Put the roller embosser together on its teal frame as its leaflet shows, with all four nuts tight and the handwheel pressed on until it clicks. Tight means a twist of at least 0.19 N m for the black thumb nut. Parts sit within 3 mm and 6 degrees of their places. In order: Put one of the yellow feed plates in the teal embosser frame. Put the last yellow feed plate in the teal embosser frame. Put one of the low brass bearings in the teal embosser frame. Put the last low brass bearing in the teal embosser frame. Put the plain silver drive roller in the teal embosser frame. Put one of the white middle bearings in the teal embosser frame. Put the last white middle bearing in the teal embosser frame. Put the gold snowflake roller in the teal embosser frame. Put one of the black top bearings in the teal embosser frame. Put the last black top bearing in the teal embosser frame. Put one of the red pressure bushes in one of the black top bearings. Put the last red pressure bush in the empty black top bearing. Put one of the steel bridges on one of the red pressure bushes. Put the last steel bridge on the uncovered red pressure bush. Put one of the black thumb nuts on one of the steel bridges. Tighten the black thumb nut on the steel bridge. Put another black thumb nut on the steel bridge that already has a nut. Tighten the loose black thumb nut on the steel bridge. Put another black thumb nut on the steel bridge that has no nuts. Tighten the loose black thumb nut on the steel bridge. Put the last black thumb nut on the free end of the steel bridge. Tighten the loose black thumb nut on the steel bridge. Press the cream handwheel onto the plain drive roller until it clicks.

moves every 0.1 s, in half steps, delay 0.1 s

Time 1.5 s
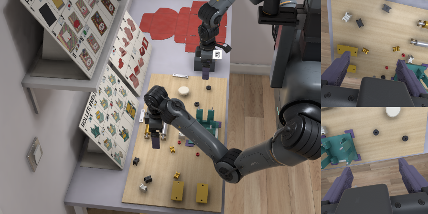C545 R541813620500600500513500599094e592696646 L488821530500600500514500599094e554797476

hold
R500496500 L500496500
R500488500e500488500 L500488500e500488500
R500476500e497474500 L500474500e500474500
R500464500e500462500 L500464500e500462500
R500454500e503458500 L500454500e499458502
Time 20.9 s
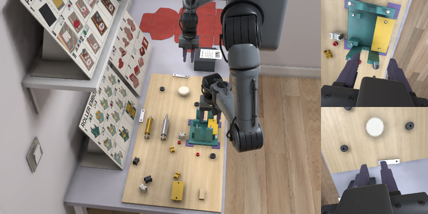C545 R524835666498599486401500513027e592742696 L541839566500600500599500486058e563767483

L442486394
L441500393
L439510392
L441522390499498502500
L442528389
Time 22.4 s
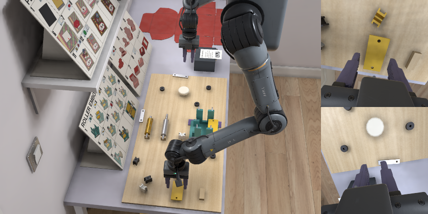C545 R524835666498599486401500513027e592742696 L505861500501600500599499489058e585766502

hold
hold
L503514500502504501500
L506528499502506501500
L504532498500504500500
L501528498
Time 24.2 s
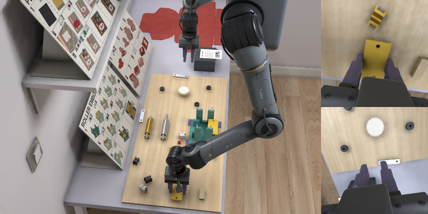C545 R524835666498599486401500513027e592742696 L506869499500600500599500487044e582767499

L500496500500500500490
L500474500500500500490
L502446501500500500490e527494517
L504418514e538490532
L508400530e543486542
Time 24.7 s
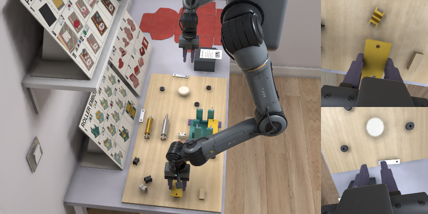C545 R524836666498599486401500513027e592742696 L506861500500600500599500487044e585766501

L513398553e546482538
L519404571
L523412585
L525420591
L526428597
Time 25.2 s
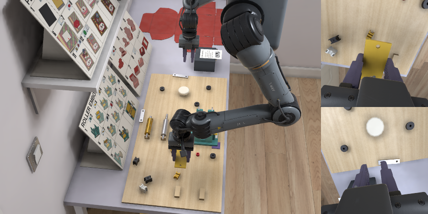C545 R524835666498599486401500513027e592742696 L511835517500600500599500487043e597761507

L528434604
L528442610
L531450612
L533462616
L535476618
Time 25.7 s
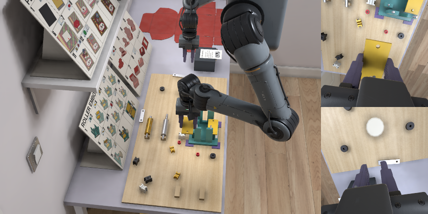C545 R524835666498599486401500513027e592742696 L519818546499600500599501487043e591761491

L532498618
L532522615
L527554598
L522584576
L514606546
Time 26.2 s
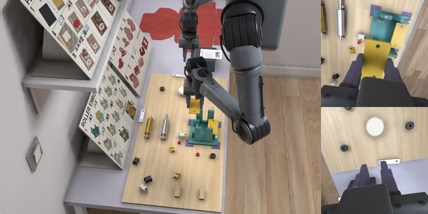C545 R524835666498599486401500513027e592742696 L527825575500600500599500487043e569769494

L508614522500500500500
L503606505
L500590500
L498568499
L500546500
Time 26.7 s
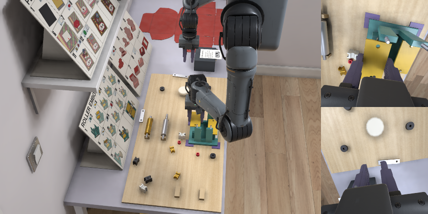C545 R524835666498599486401500513027e592742696 L528852580500600499599500487044e556771498

L500524500
L501508498
hold
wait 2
L498502499
L500504497
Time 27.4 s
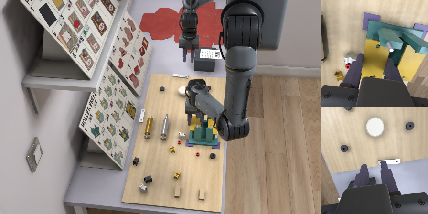C545 R524835666498599486401500513027e592742696 L528856580500600500599500487044e553771499

L501506498
L500510500
L499510502503500500500
L500510500
L501512498500500500500
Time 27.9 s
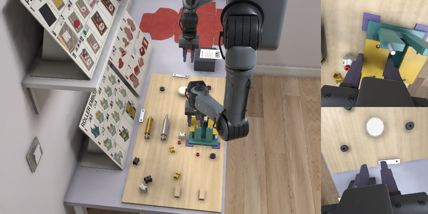C545 R524835666498599486401500513027e592742696 L528858580500600501599500487044e553771499

L500510500
hold
hold
L498502499500500500514
L498502499500500500510
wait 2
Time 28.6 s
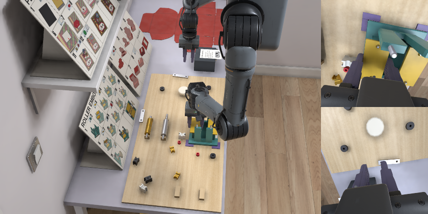C545 R524835666498599486401500513027e592742696 L528860580500600500599500487048e553771499

L500500500
hold
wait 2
L500476500
L500448500
L498424493500504500500
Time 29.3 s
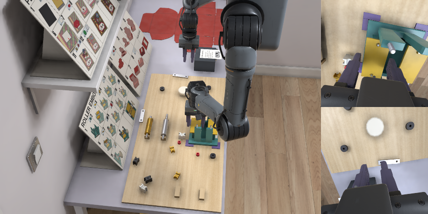C545 R524835666498599486401500513027e592742696 L528856580500600501599500487054e553771499

L494412485500508500500
L483424457500510500500
L474446429498512499500
L465472405498514499500
L461492394500514500500
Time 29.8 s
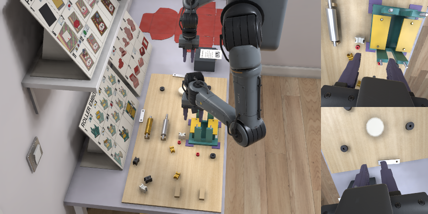C545 R524835666498599486401500513027e592742696 L524837568500600501598500478054e565769492

L459510387499514502500
L459524390499516502500
L458534394497516500500
L461542397498514499500
L463552404500514500500e489494473
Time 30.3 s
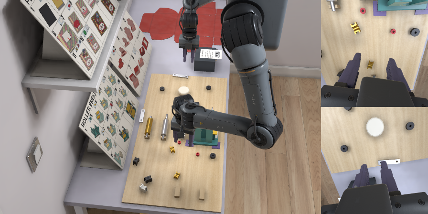C545 R524835666498599486401500513027e592742696 L512843538500600500593500464054e578765486

L468558413500514500500e472494458
L474560434499512502500e462494458
L482558456499508502500
L492548478500506500500
L496534489500504500500
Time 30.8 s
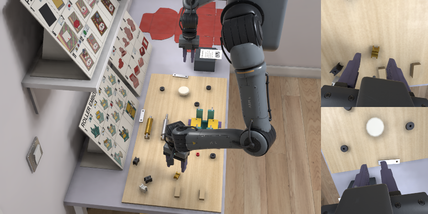C545 R524835666498599486401500513027e592742696 L505859520500600500589500454054e570763478

L500516497
hold
L500500500
hold
L500502500500500500478
L502514501500498500500
L502526501500496500500
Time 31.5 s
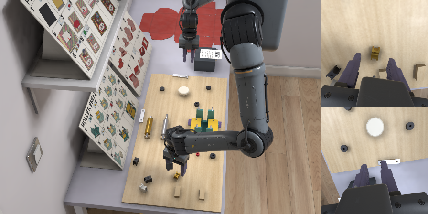C545 R524835666498599486401500513027e592742696 L505862519500600500588500453054e568763476

L502530501500496500500
L500528500
L500520500
L500512500
L500506500
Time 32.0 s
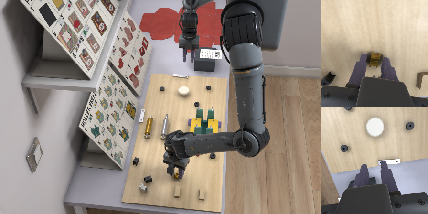C545 R524835666498599486401500513027e592742696 L505869519500600500589499455032e565764477

hold
hold
L502500501
hold
L500500500500500500468
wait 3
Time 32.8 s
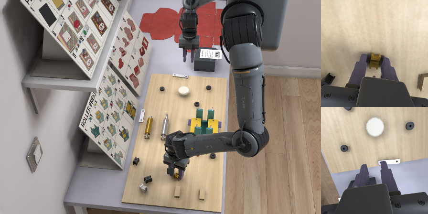C545 R524835666498599486401500513027e592742696 L505870519500600500589500455031e565764477

hold
hold
L503488505500506500500
L507464511500516500500
L520442529500532500500
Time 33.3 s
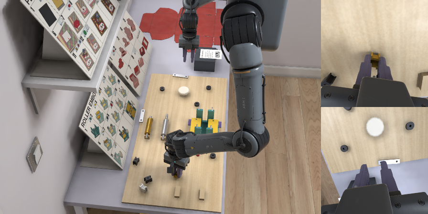C545 R524835666498599486401500513027e592742696 L506868520500600500588500452016e565764477

L536428556500552500500
L552426578500566500500
L559430588500570500500
L561436593500570500500
L563442597501570498500
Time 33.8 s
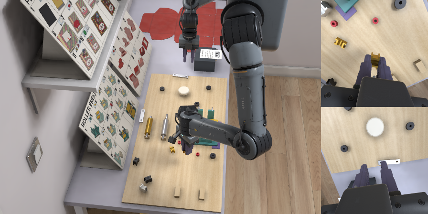C545 R524836666498599486401500513027e592742696 L518849538499600500550500413016e565761472

L563448597501568498500
L562454594500566500500
L551472579498556499500
L536498556498540499500
L523520532501522498500
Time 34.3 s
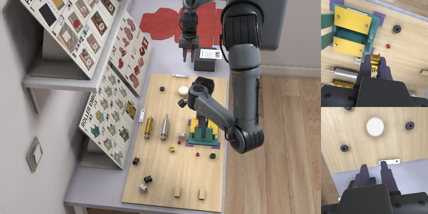C545 R524835666498599486401500513027e592742696 L534838562499600500493500400016e562767482

L507532511501508498500
L500528500
L500514500
hold
hold
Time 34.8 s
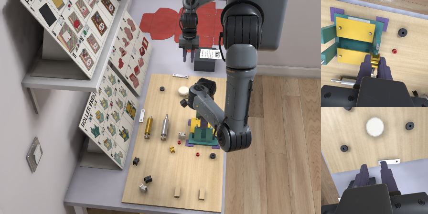C545 R524835666498599486401500513027e592742696 L536843565500600500486500401016e552767484

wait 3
L500502500
L498506499
L498508499
L501510498
L503510500502500501500
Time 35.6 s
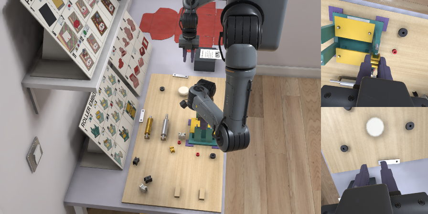C545 R524835666498599486401500513027e592742696 L536845565500600500486500401016e551767483

L500508500
hold
hold
hold
L500520500
L500540500
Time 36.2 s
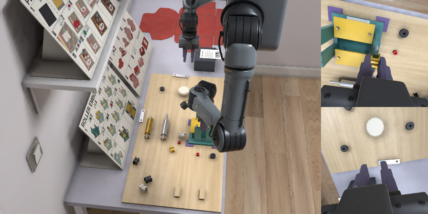C545 R524835666498599486401500513027e592742696 L536846565499600501486500401016e548767483

L500548500
L500548500500500500500
L500546500e483500511
L500542500
L500530500
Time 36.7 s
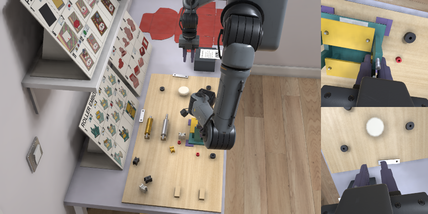C545 R524835666498599486401500513027e592742696 L536858565499600500487500401016e540766485

L498516499
L500506500
L500502500
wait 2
L500500500500500500515
L500500500500500500508
hold
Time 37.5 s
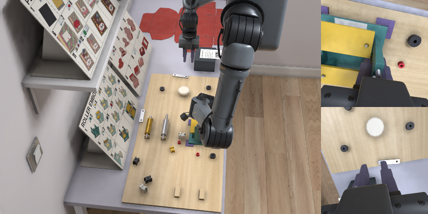C545 R524835666498599486401500513027e592742696 L536863565499600500486500401016e539766486

hold
hold
hold
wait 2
L500476500500500500508
L500446500
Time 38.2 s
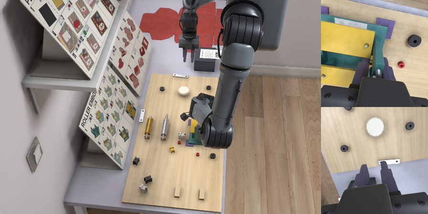C545 R524835666498599486401500513027e592742696 L536862565499600500486500401024e539766486

L502420501
L499402502500506500500
L487404497498524499500
L471424491497542500500
L447460482499550502500e574512546
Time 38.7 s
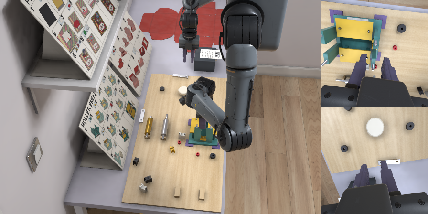C545 R524835666498599486401500513027e592742696 L534839565500600501474501403032e553767484

L427494475497554500500e527508536
L415528471497560500500e449502505
L411552475500564500500e379492470
L412568471500566500500e360478459
L425572474500562500500e381470471
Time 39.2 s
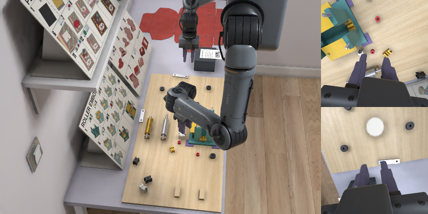C545 R524836666498599486401500513027e592742696 L513844558500600500427500432032e549768488

L446570481500554500500e413474485
L462562486500544500500
L478548492500530500500e456486502
L491534495502516501500e472490503
L498518499
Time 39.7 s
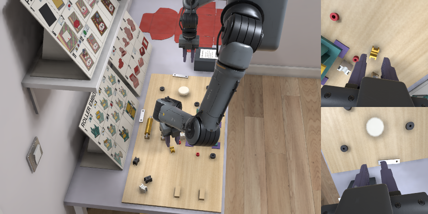C545 R524835666498599486401500513027e592742696 L501860554500600499405499467032e526763485

hold
L500498500500500500500
hold
L500500500
L500504500500502500500
